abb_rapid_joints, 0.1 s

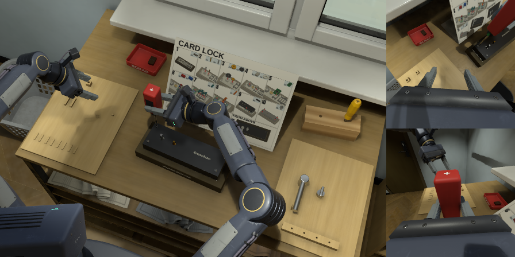R joints 14 56 45 74 20 45 -90, 584 81 236, 6 95 -30, 100 -6 1, 42. L joints 34 23 29 81 -2 56 -58, 567 292 229, 40 -40 -82, -71 -71 0, 68. Torso joints 422. Base. Camera -81 -298 1413, 46 17 -87, 36 -93 1
T_ROB_R: MoveAbsJ [13.5,56.2,45.4,73.6,19.6,45.2,-89.7], vmax, fine, tool0;
T_ROB_R: g_MoveTo 41.8;
T_ROB_L: MoveAbsJ [33.8,23.1,28.8,80.9,-2.4,55.8,-57.8], vmax, fine, tool0;
T_ROB_L: g_MoveTo 68.5;
Set_torso [421.6];
Set_base [0.0,0.0,0.0];

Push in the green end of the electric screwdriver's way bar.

T_ROB_R: MoveAbsJ [13.8,57.1,45.5,73.7,19.6,44.7,-90.6], vmax, fine, tool0;
T_ROB_R: g_MoveTo 31.9;
T_ROB_L: MoveAbsJ [33.8,23.2,28.8,80.7,-2.5,55.9,-57.7], vmax, fine, tool0;
